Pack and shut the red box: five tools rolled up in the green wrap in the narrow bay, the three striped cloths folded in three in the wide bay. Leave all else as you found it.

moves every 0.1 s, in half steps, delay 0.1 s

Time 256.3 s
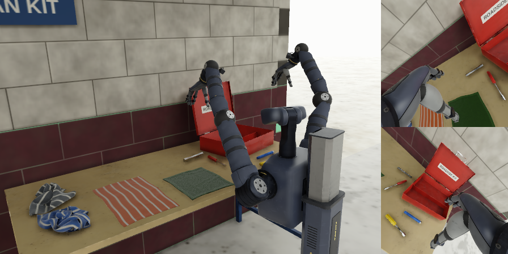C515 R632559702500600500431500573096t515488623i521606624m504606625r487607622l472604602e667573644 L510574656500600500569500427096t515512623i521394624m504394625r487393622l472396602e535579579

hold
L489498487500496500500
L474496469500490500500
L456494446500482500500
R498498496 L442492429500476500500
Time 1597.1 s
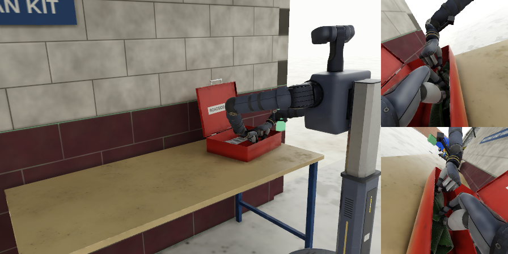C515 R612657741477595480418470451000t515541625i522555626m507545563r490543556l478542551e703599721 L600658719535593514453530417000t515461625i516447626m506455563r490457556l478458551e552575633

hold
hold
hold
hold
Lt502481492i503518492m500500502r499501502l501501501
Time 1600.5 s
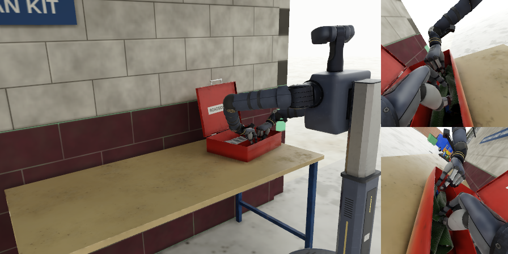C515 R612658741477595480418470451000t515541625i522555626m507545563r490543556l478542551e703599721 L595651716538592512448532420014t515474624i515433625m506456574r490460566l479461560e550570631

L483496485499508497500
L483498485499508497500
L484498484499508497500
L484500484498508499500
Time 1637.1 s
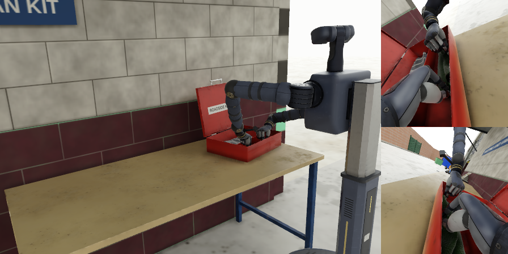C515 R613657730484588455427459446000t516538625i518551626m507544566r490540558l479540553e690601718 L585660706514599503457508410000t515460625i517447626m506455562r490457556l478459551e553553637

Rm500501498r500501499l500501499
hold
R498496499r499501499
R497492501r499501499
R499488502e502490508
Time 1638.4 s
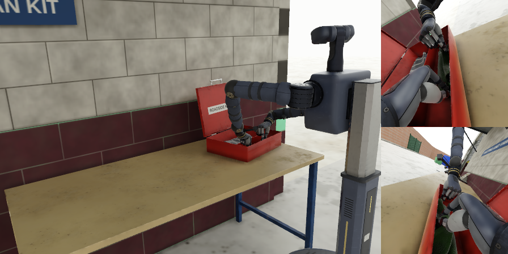C515 R612651731483588457427459446000t516538625i518551626m507545563r490543556l478541551e694598720 L585660706514599503457508410000t515460625i517447626m506455562r490457556l478459551e553553637

R495488504506506501500
R495488504506506501500
R495488504505506503500
R492490505505506503500
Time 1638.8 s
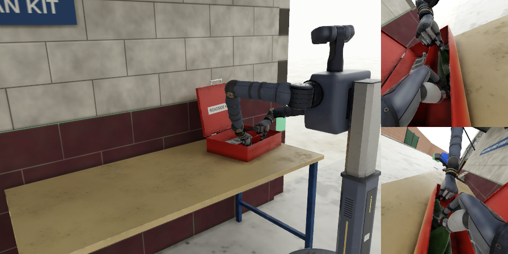C515 R611648732480590461425461447000t516538625i518551626m507545563r490543556l478541551e698598721 L585660706514599503457508410000t515460625i517447626m506455562r490457556l478459551e553553637

R494492506507506504500
R493496508508508502500
R491498507508508502500
R491498507507506504500
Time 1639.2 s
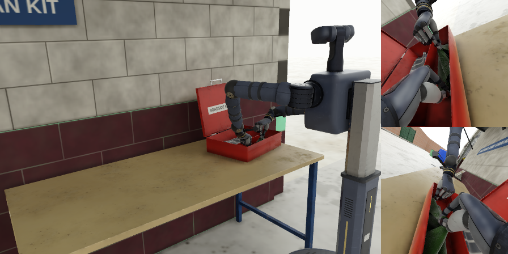C515 R609647734476591467423461449000t516538625i518551626m507545563r490543556l478541551e701598722 L585660706514599503457508410000t515460625i517447626m506455562r490457556l478459551e553553637

R491498507507506504500
R494500506506506501500
R496500502
R497500501502502501500
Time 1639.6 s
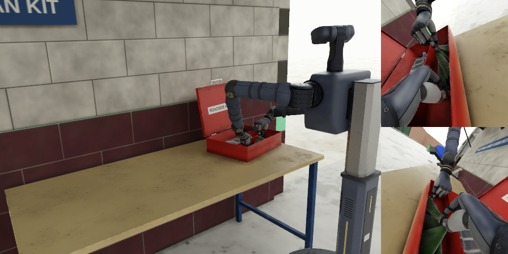C515 R607647735473592473421462451000t516539625i518551626m507545563r490543556l478541551e702598722 L585660706514599503457508410000t515460625i517447626m506455562r490457556l478459551e553553637

hold
hold
R498500503502500501500
R494502506505502503500
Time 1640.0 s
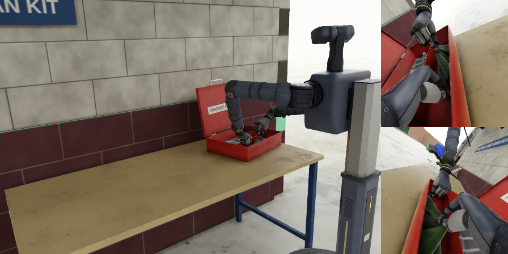C515 R607647736472592474421462451000t516539625i518551626m507545563r490543556l478541551e702598722 L585660706514599503457508410000t515460625i517447626m506455562r490457556l478459551e553553637

R490506508507502504500
R489508510507502504500
R488508512507504504500
R488508509507504504500
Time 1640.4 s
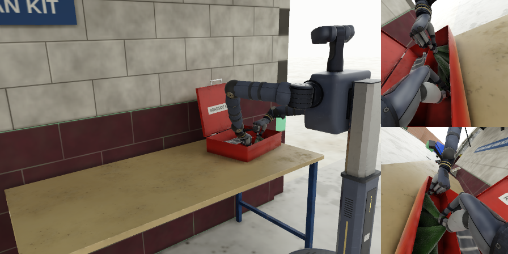C515 R604648738469593479421463451000t516539625i518551626m507545563r490543556l478541551e701599721 L585660706514599503457508410000t515460625i517447626m506455562r490457556l478459551e553553637

R488508509507504504500
R490510508507504504500
R492514509509504505500
R491514507509502505500e498502499
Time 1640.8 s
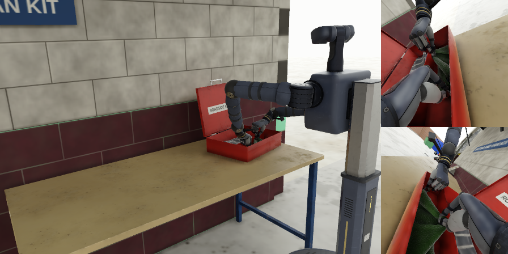C515 R602651740466593484421463451000t516539625i518551626m507545563r490543556l478541551e700600721 L585660706514599503457508410000t515460625i517447626m506455562r490457556l478459551e553553637

R491514507507502504500
R493512508505504503500
R495508504503502502500
hold
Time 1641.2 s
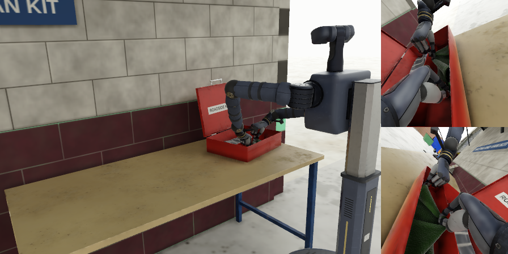C515 R600654742463592489421463451000t516539625i518551626m507545563r490543556l478541551e699601720 L585660706514599503457508410000t515460625i517447626m506455562r490457556l478459551e553553637

hold
hold
hold
R498508503503502502500
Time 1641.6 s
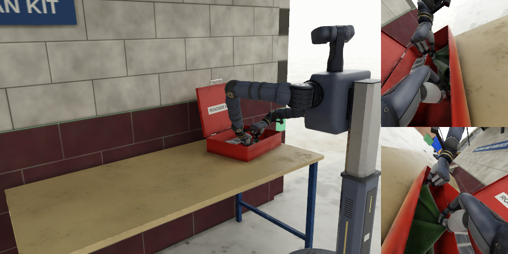C515 R600654742463592490421463451000t516539625i518551626m507545563r490543556l478541551e699601720 L585660706514599503457508410000t515460625i517447626m506455562r490457556l478459551e553553637

R495514504507504504500
R495518504507504504500
R495518504505502503500
R496518502505502503500
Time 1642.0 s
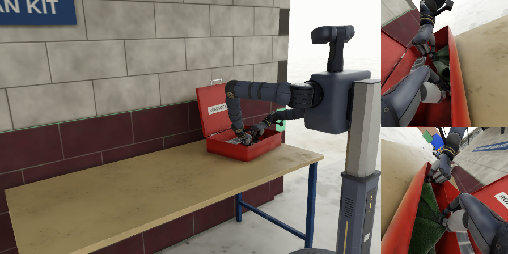C515 R599657743460592494421463451000t516539625i518551626m507545563r490543556l478541551e699603719 L585660706514599503457508410000t515460625i517447626m506455562r490457556l478459551e553553637

R496514502505502503500
R498510503503502502500
R497508501503502502500
R499506502
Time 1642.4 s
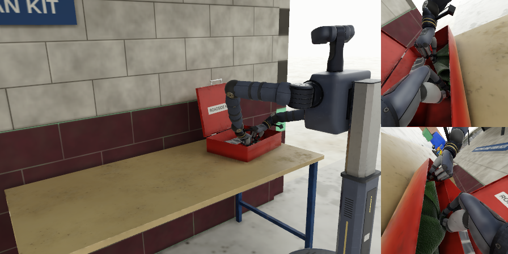C515 R598659743459591497421463451000t516539625i518552626m507545563r490543556l478541551e699604718 L585660706514599503457509410000t515460625i517447626m506455562r490457556l478459551e553553637

hold
hold
hold
hold
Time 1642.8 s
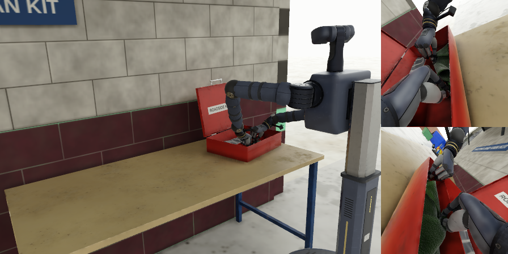C515 R598660744458591498421463451000t515539624i518552626m507545563r490543556l478541551e699605717 L585660706514599503457508410000t515460625i517447626m506455562r490457556l478459551e553553637

hold
hold
hold
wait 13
R500504500503502502500
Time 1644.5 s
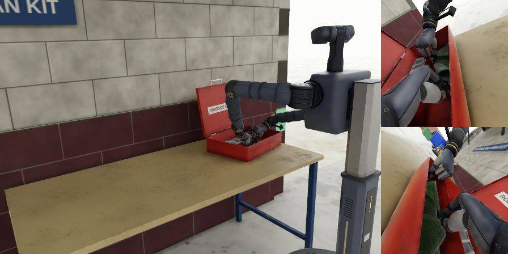C515 R598660744458591498421463451000t515540624i518552626m507545563r490543556l478541551e699605717 L585660706514599503457508410000t515460625i517447626m506455562r490457556l478459551e553553637

R501508498505502503500
R501512498506502506500
R500512500506504506500
R501512498507504504500
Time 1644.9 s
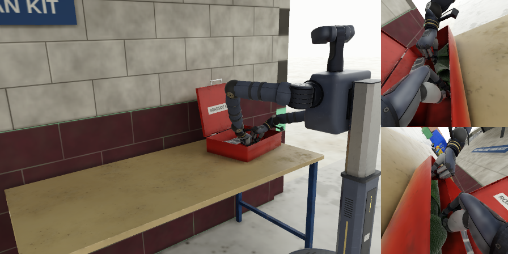C515 R598661743456590502422462451000t515540624i518552626m507545563r490543556l478541551e701606717 L585660706514599503457509410000t515460625i517447626m506455562r490457556l478459551e553553637

R501514498507502504500
R500512500505502503500 L500502500498500499500
hold
hold
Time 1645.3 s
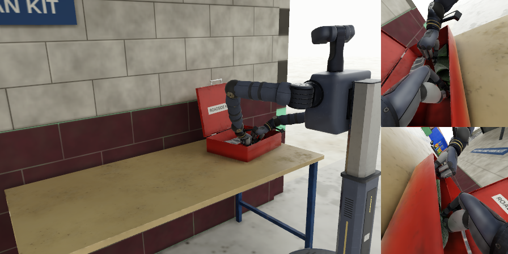C515 R598662743453588507422462451000t514540624i518552626m507545563r490543556l478541551e703608716 L585660706514599502457508410000t515460625i517447626m506455562r490457556l478459551e553553637

hold
hold
hold
hold
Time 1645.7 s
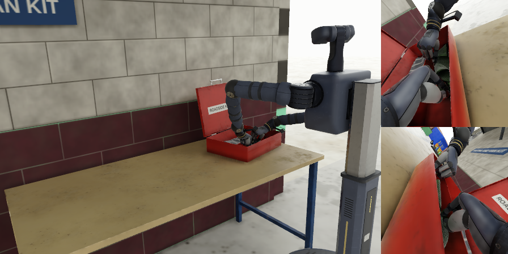C515 R598662743453588507422462451000t514541624i518552626m507545563r490543556l478541551e703608715 L585660706514599502457508410000t515460625i517447626m506455562r490457556l478459551e553553637

Lt502479491i503520491m500500501r500500501
Lt501492496i501508496m500501505r500501502l500501501
Lt500506498i498490500m500502508r500502505l501502506
Lt500511499i498489499m500500506r500502508l501502507
Lt500513500i499489499m500500504
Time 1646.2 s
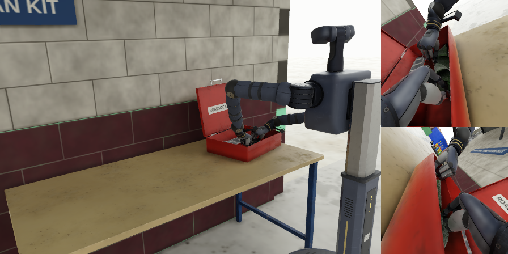C515 R598662743453588507422462451000t514541624i518552626m507545563r490543556l478541551e703608715 L585660706514599502457508410000t515461624i516444626m506456568r490458558l478460553e553553637

Lt499508501m500499503r500501505l500500503
Lt500502500i500498500r500500502
Lm500500502r500500501l500500501
Lt500499500
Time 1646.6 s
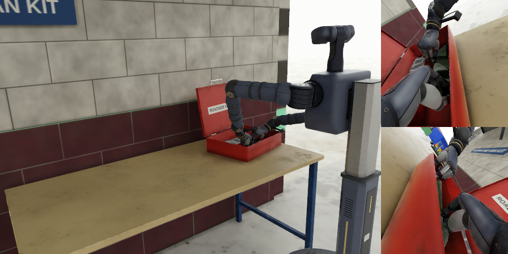C515 R598662744453588507421462451000t514541624i518552626m507545563r490543556l478541551e703608715 L585660706514599502457508410013t515473624i515434625m507456572r490460566l479461559e553553637

hold
Lm500500501
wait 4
L499500502
hold
hold
hold
R501506498 L499496502504500498500t500504500i500496500
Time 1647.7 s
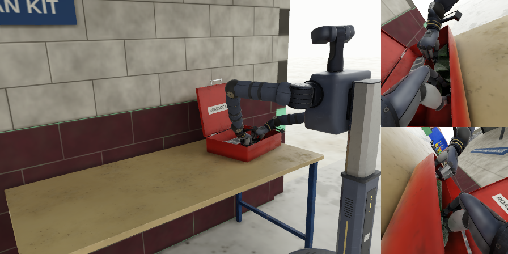C515 R598662744453588507421462451000t514541624i518552626m507545563r490543556l478541551e703608715 L585660706514599502457508410012t515472624i515434625m507456574r490459566l478461559e553553637

L499492502510500494500
R501504498 L499488502515500490500
R501502498 L496484502518500490500
L498484503518502490500
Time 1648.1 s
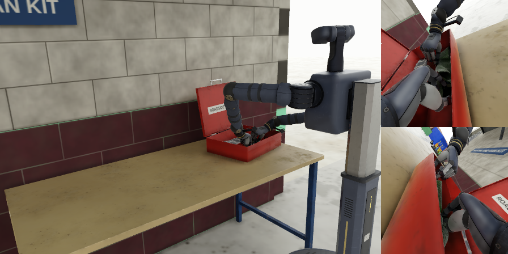C515 R598662744453588507421462451000t514541624i518552626m507545563r490543556l478541551e703608716 L585658707518598509458516411017t515475624i516431625m507456574r490459566l478461559e549556632

L501484503518502490500t500505500i499496500
L501488503520500491500i499495500
L501490503520500491500i500496500
L502492504520500491500
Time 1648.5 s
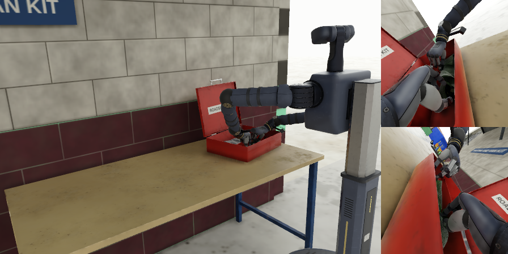C515 R598662744453588507421462451000t514541624i518552626m507545563r490543556l478541551e703608716 L585655708525594522459531414022t515479624i515427625m507456574r490459566l478461559e544564623

L503494507520500491500
L504496505520500491500
L501494505518500490500
L505494508517500491500e502540478
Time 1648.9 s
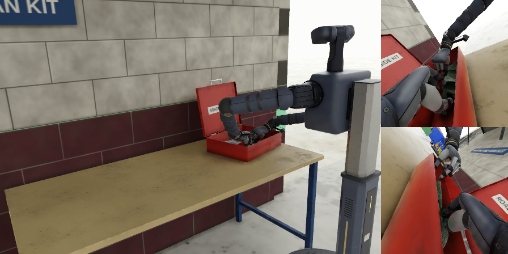C515 R598662744453588507421462451000t514541624i518552626m507545563r490543556l478541551e703608716 L586653710532588535461546420024t515480624i515426625m507456574r490459566l478461559e543573616

L507496511513500494500
L511500516507500497500
L516500521
L512500514
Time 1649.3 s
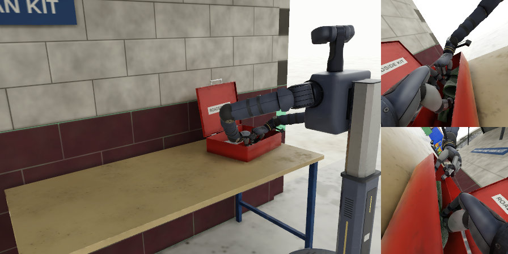C515 R598662743453588507421462451000t514541624i518552626m507545563r490543556l478541551e703608716 L587652712536583543464555425024t515480624i515426625m507456574r490459566l478461559e544579614

hold
hold
hold
L501502505
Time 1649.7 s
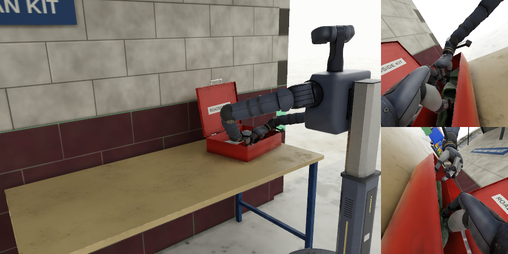C515 R598662743453588507421462451000t514541624i518552626m507545563r490543556l478541551e703608716 L589652714536583543464555425024t515480624i515426625m507456574r490459566l478461559e544580615

L506502510
L510500515
L510500518
L512500519
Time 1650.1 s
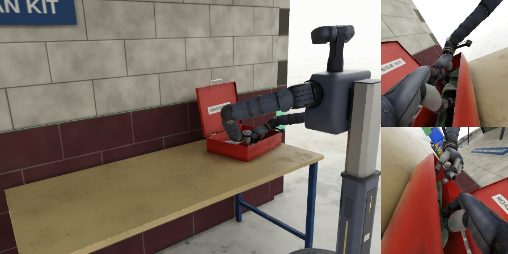C515 R598662744453588507421462451000t514541624i518552626m507545563r490543556l478541551e703608716 L590652716536583543464555425024t515480624i515426625m507456574r490459566l478461559e545580617

L512502519
L511502521
L509500520
L502498520
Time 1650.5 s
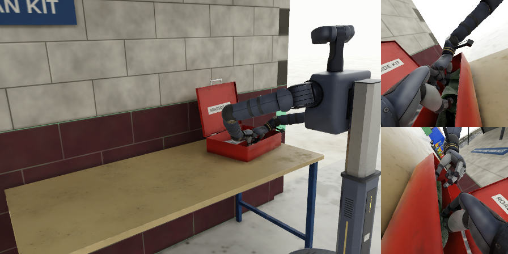C515 R598662744453588507421462451000t514541624i518552626m507545563r490543556l478541551e703608716 L593653720536583543464555425024t515480624i515426625m507456574r490459566l478461559e547581620

L495496520
L492496518502498501500
L486498515
L486500512502498504500
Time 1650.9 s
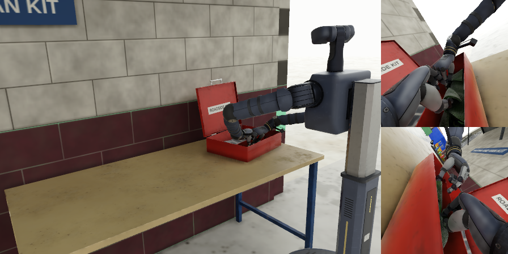C515 R598662744453588507421462451000t514541624i518552626m507545563r490543556l478541551e703608716 L592652724535583543464555425024t515480624i515426625m507456574r490459566l478461559e549581624

L487498511502498504500
L490500508501498503500
L494500506
L498500503
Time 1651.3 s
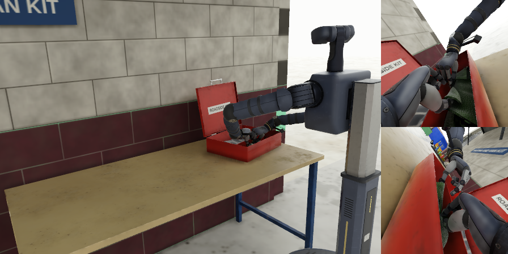C515 R598662744453588507421462451000t514541624i518552626m507545563r490543556l478541551e703608716 L589652727533583545464555425025t515480624i515426625m507456574r490459566l478461559e549581625

hold
hold
hold
L496500502502502501500
L492500505502504504500
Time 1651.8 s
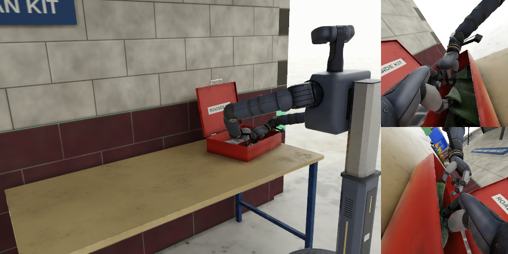C515 R598662744453588507421462451000t514541624i518552626m507545563r490543556l478541551e703608716 L589652727533583545464555425025t515480624i515426625m507456574r490459566l478461559e549581625

L488502509502508504500
L487502511502510504500
L489502510501510505500
L489502507501508505500
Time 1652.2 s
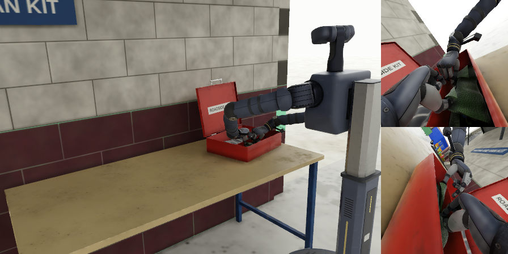C515 R598662744453588507421462451000t514541624i518552626m507545563r490543556l478541551e703608716 L587652729533583545458555428025t515480624i515426625m507456574r490459566l478461559e551579628

L491500507502506504500
L494500506502504501500
hold
hold
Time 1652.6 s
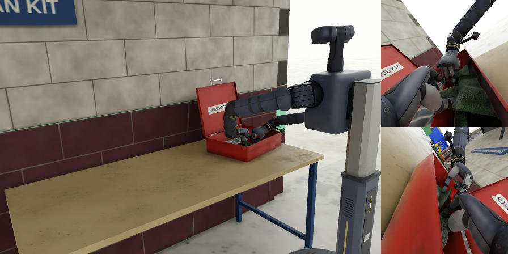C515 R598662744453588507421462451000t514541624i518552626m507545563r490543556l478541551e703608716 L585652730533583544453555431025t515480624i515426625m507456574r490459566l478461559e552578631

hold
hold
hold
hold
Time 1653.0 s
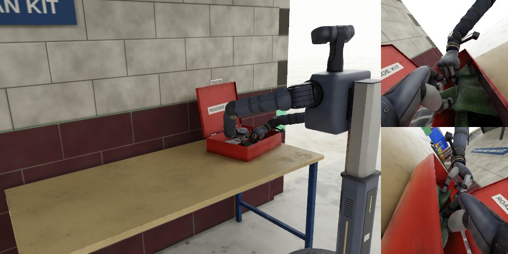C515 R598662744453588507421462451000t514541624i518552626m507545563r490543556l478541551e703608716 L585652730533583544453555431025t515480624i515426625m507456574r490459566l478461559e552578631

Lt500498500
L500502500499500502500t500494500i500504500
L497504501499502506500t500495500
L496506502501502510500i500504500
L495506504502500513500i499500500
L497506505499500513500t500494499i500506499m500500499r500500499l500500499
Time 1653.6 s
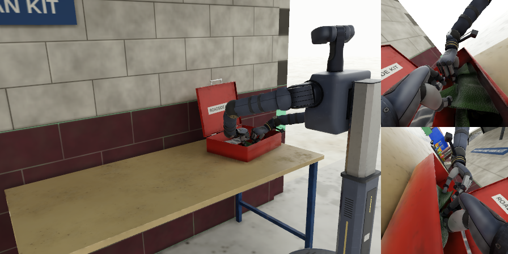C515 R598662744453588507421462451000t514541624i518552626m507545563r490543556l478541551e703608716 L584653730530585544451553431018t515475624i515429625m507456574r490459566l478461559e552578632

L495506504499502513500t500499500i500502500m499500500r500501500l501500500
L497508505501502514500t501495499i501506499m500500499r500500499
L498510503499500513500t500502501i500498501m500500501r500500501l500500501
L501510503500498512500i500499501
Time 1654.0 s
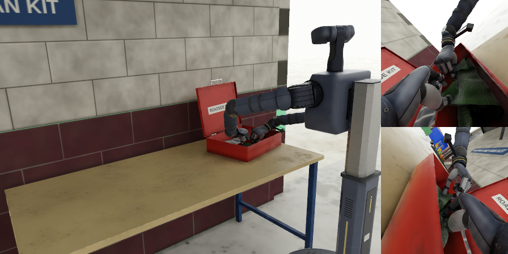C515 R598662744453588507421462451000t514541624i518552626m507545563r490543556l478541551e703608716 L583655731521587544445548432013t515472624i515433625m506456574r490460565l479461559e553577633

L501512503500498512500
L502512501498500511500
L502510504500500512500t500501500
L502510504500498512500
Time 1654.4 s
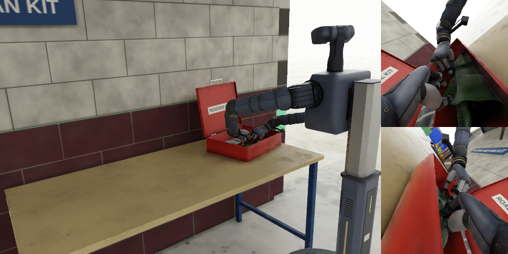C515 R598662744453588507421462451000t514541624i518552626m507545563r490543556l478541551e703608716 L583657732514589543441543431015t515474625i516432626m506456574r490460566l478461560e553577634

L502512501499498509500
L502510501499500506500
L502512501500500504500
L502512501501498505500
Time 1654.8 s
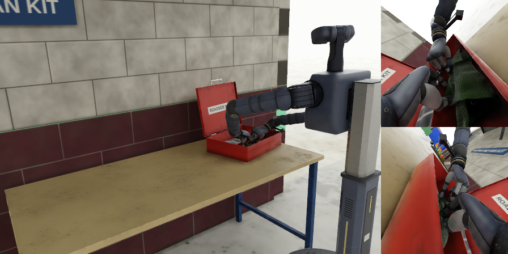C515 R598662744453588507421462451000t514541624i518552626m507545563r490543556l478541551e703608716 L583660732507590543439538431016t515475625i516432626m506456574r490460566l478461560e554578634

L500512500500498504500
L500508500500500504500
L502506501
L502506501499500502500
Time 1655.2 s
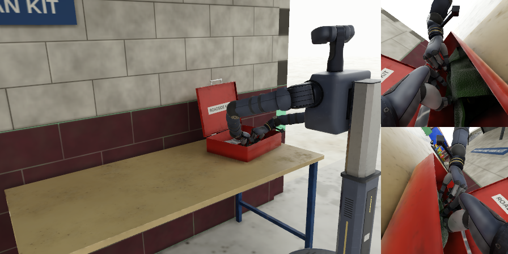C515 R598662744453588507421462451000t514541624i518552626m507545563r490543556l478541551e703608716 L583662732504590543438536430016t515475625i516432626m506456574r490460566l478461560e554579634

hold
hold
L498498499
L498494499501500498500
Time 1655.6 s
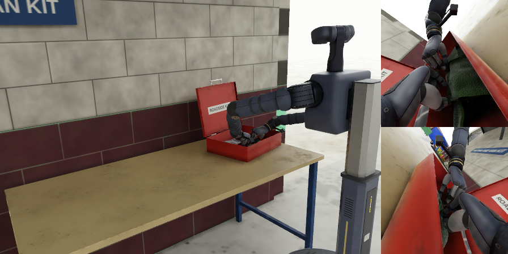C515 R598662744453588507421462451000t514541624i518552626m507545563r490543556l478541551e703608716 L583663732503590543438535430016t515475625i516432626m506456574r490460566l478461560e555580634

L498488499500500496500
L498482499500502493500
L498478499501502491500t500501500i499499500
L499476497500500488500
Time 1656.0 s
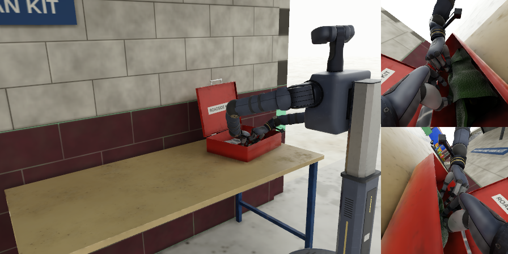C515 R598662744453588507421462451000t514541624i518552626m507545563r490543556l478541551e703608716 L583659732507590543439538431016t515475625i516432626m506456574r490460566l478461560e554578634

L499476497500500488500
L500476496500502488500
L501478494501500487500t500503500i500498500
L505480496501500487500t500505500i500495500
